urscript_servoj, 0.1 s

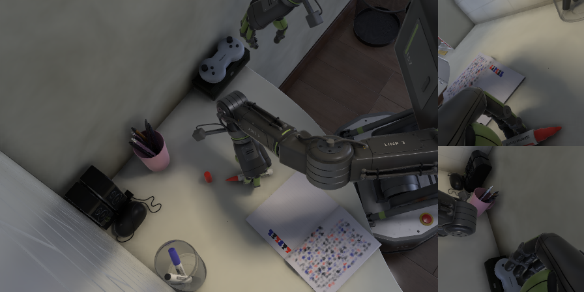R joints 109 38 -73 116 -101 101 -105, 437 -112 286, 0 0 -100, 100 0 0, 36, tips 15 21 124, 21 72 126, 4 72 125, -12 73 122, -27 75 110. L joints 95 3 -118 62 95 -106 161, 519 121 18, -1 4 -100, 27 -96 -5, 10, tips 13 -28 125, 29 -51 126, 9 -56 125, -10 -38 58, -21 -41 53. Torso joints 285. Camera 531 564 1259, 4 -40 -91, -99 12 -10
servoj([1.9013, 0.6613, -1.2772, 2.0176, -1.7553, 1.7620, -1.8403]) # right
rq_move(159) # right
set_thumb([0.015, 0.021, 0.124]) # right
set_index([0.021, 0.072, 0.126]) # right
set_middle([0.004, 0.072, 0.125]) # right
set_ring([-0.012, 0.073, 0.122]) # right
set_little([-0.027, 0.075, 0.110]) # right
servoj([1.6602, 0.0571, -2.0621, 1.0863, 1.6645, -1.8436, 2.8014]) # left
rq_move(228) # left
set_thumb([0.013, -0.028, 0.125]) # left
set_index([0.029, -0.051, 0.126]) # left
set_middle([0.009, -0.056, 0.125]) # left
set_ring([-0.010, -0.038, 0.058]) # left
set_little([-0.021, -0.041, 0.053]) # left
set_torso([0.285])

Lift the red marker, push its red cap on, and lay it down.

servoj([1.9023, 0.6617, -1.2764, 2.0196, -1.7543, 1.7630, -1.8388]) # right
set_index([0.021, 0.072, 0.125]) # right
servoj([1.7031, 0.0696, -2.0374, 1.1123, 1.6794, -1.8850, 2.8000]) # left
rq_move(255) # left
set_thumb([0.018, -0.063, 0.112]) # left
set_index([0.019, -0.035, 0.118]) # left
set_middle([0.005, -0.039, 0.116]) # left
set_little([-0.021, -0.040, 0.053]) # left
